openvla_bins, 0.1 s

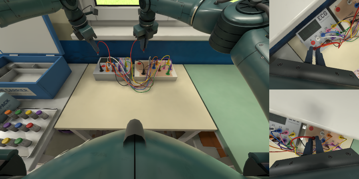R 51 -243 553, -1 42 91, 87 -45 22, 11. L -203 -216 518, 17 46 87, 62 64 -45, 10. Base. Head 0 49. Camera 430, 0 -66 -75

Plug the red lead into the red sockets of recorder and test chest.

125 135 144 139 124 141 0 127 138 141 133 135 115 0 128 128 128 128 128
